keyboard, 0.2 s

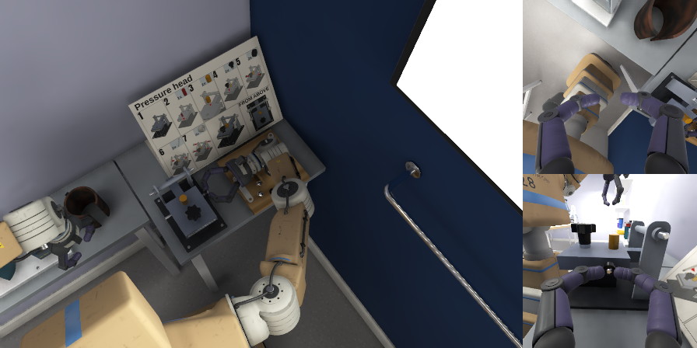R -163 1178 470, -82 -1 -58, -58 0 82, 12, tips 0 -15 130, 0 13 131. L -438 1055 276, 0 100 0, 35 0 94, 27, tips 0 22 130, 0 -21 131. Base. Camera 2080, 0 91 41, 100 0 0

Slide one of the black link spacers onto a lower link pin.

R> a4 s3 x12
